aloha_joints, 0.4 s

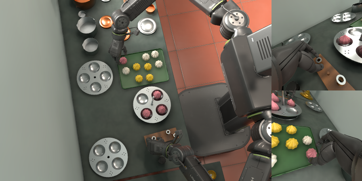R joints 83 65 -103 89 124 -47 -40, 507 -277 42, -20 17 -97, 64 76 0, 27, tips 12 12 104, 13 67 105, 6 36 62, -8 34 55, -18 33 50. L joints 90 60 -119 127 32 -35 95, 442 119 41, -7 -40 -91, -98 18 0, 13, tips 13 -21 104, 13 -58 106, 5 -37 62, -8 -34 55, -18 -33 50. Torso joints 671. Base. Camera 553 270 1402, -5 -27 -96, -98 20 0
[1.576, 1.039, -2.076, 2.218, 0.565, -0.619, 1.662, 0.17, 0.013, -0.021, 0.104, 0.013, -0.058, 0.106, 0.005, -0.037, 0.062, -0.008, -0.034, 0.055, -0.018, -0.033, 0.050, 1.452, 1.134, -1.792, 1.551, 2.172, -0.818, -0.704, 0.33, 0.012, 0.012, 0.104, 0.013, 0.067, 0.105, 0.006, 0.036, 0.062, -0.008, 0.034, 0.055, -0.018, 0.033, 0.050, 0.671, 0.000, 0.000, 0.000]

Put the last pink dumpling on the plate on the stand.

[1.555, 1.036, -2.072, 2.212, 0.537, -0.617, 1.676, 0.04, 0.013, -0.028, 0.104, 0.013, -0.049, 0.106, 0.005, -0.037, 0.063, -0.008, -0.034, 0.055, -0.018, -0.033, 0.051, 1.416, 1.120, -1.800, 1.534, 2.185, -0.785, -0.737, 0.34, 0.012, 0.012, 0.104, 0.012, 0.067, 0.105, 0.006, 0.036, 0.062, -0.008, 0.034, 0.055, -0.017, 0.033, 0.050, 0.672, 0.000, 0.000, 0.000]
